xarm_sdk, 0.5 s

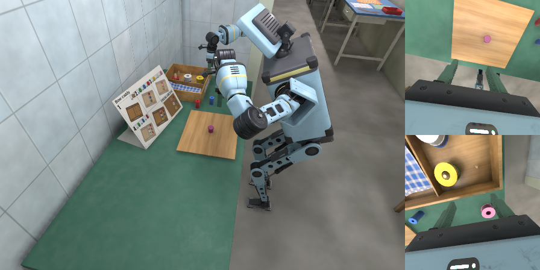R 545 -326 121, 0 1 -100, -1 -100 -1, 79. L 382 286 283, 0 1 -100, 1 -100 -1, 65. Base. Camera 282 1205 912, 14 -72 -68, -97 -22 3
right.set_servo_cartesian([544.6, -325.9, 121.4, -179.5, 0.1, -0.5])
right.set_gripper_position(614)
left.set_servo_cartesian([381.9, 285.7, 282.6, -179.6, -0.2, 0.6])
left.set_gripper_position(499)
base.move(0.0, 0.0, 0.0)

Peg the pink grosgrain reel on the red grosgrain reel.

right.set_servo_cartesian([458.6, -356.2, 108.0, -179.4, 0.4, -0.5])
left.set_servo_cartesian([381.9, 285.6, 283.3, -179.6, -0.3, 0.6])
